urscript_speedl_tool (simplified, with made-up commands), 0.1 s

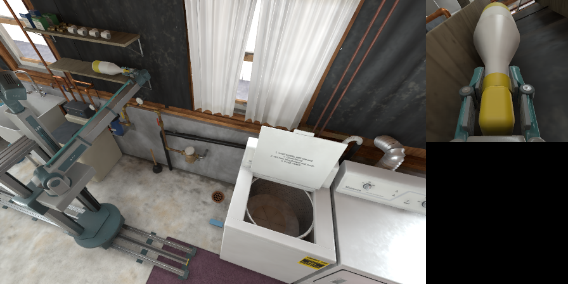R -746 841 1585, -90 7 43, 10 -93 37, 34. Base. Camera 2253, 1 74 68, 100 -1 0

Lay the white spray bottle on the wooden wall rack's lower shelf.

speedl(in_tool([-0.002, -0.008, -0.001, 0.16, -0.06, -0.04]), a=5)
rq_move(255)
set_base([0.000, 0.000, 0.00])
